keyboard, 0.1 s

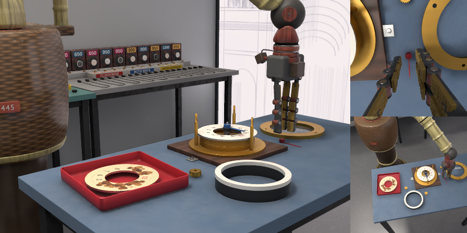R 274 285 1096, 0 100 0, 77 0 64, 26. Camera 334, 0 23 97, 100 1 0

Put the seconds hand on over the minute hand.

-
